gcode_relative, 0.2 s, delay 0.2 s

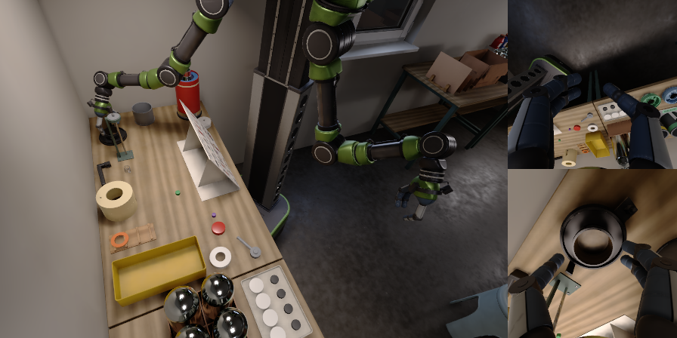R 396 -658 77, 0 0 -100, -94 -35 0, 84, tips 0 -51 146, 12 50 147, -12 50 147. L 164 665 354, 0 0 -100, 82 57 0, 32, tips 0 25 145, 12 -24 146, -12 -24 146. Base. Camera 888 500 1041, -58 -33 -74, -59 80 11

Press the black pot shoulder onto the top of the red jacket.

T1 G91 G1 X-0.4 Y0.1 Z-10.0 A-0.2 B0.5 C0.0 S84.5
